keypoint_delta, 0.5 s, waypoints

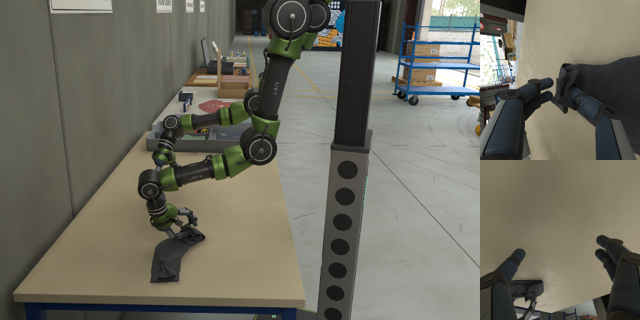R -266 654 1588, 18 97 -16, 67 0 74, 109, tips 0 -64 145, 12 63 147, -12 63 147. L -160 686 1301, 59 60 54, -44 80 -41, 20, tips 0 19 146, 12 -19 147, -12 -18 147. Base. Camera 1556, 1 32 95, 100 -2 0

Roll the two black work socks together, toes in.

R500500500497500497503500503t500499500i500500500m500500500 L488479489476526478480543481t500500500i500500499m500500500 B500500500
